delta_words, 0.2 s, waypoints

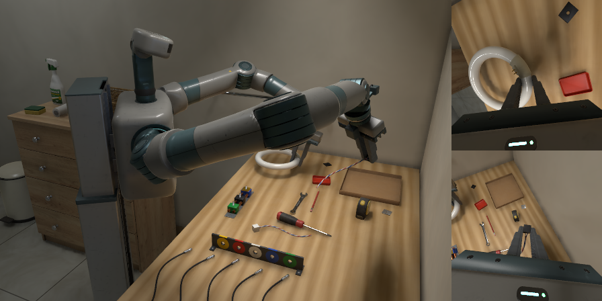R 429 493 1076, 40 85 33, 54 7 -84, 19. L 309 746 1579, -21 97 12, 86 24 -44, 29. Base. Camera 1553, 0 40 92, 100 1 0

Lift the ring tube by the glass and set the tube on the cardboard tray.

R left 13 away 23 tipaway 3 cw 5 tipleft 8 close 19 L left 5 up 52 near 10 tipnear 1 cw 6 tipright 1 close 29
